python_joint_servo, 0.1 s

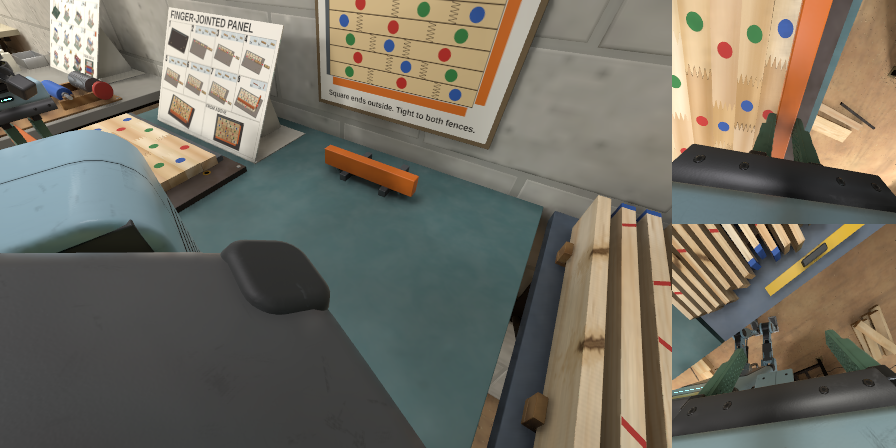R joints 39 130 33 118 145 -99 43, 305 -305 1158, 0 0 -100, 0 -100 0, 110. L joints -55 46 108 76 82 -109 -128, -14 780 953, -1 0 -100, -93 -37 1, 23. Torso joints 336. Base. Head 57 44. Camera 182 69 1240, 39 61 -69, 84 -54 0
right.servo_j([0.682, 2.269, 0.572, 2.066, 2.525, -1.722, 0.745])
right.gripper.move(0.110)
left.servo_j([-0.954, 0.805, 1.884, 1.323, 1.429, -1.905, -2.232])
left.gripper.move(0.023)
torso.move(0.336)
base.move(0.000, 0.000, 0.000)
head.move(0.998, 0.765)

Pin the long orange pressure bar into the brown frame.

right.servo_j([0.681, 2.268, 0.571, 2.065, 2.524, -1.722, 0.744])
left.servo_j([-0.980, 0.811, 1.890, 1.179, 1.398, -1.875, -2.369])
left.gripper.move(0.014)
